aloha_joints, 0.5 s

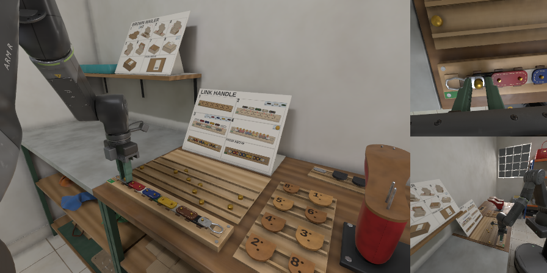R joints -23 49 87 0 44 50, 552 138 41, 0 0 -100, -46 -89 0, 21. Torso joints 461. Base. Camera 42 -203 381, 93 15 -35, 15 -99 -1
[-0.402, 0.858, 1.518, -0.002, 0.765, 0.877, 0.19, 0.461, 0.000, 0.000, 0.000]

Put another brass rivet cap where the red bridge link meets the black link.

[-0.399, 0.822, 1.499, -0.002, 0.822, 0.874, 0.23, 0.460, 0.000, 0.000, 0.000]
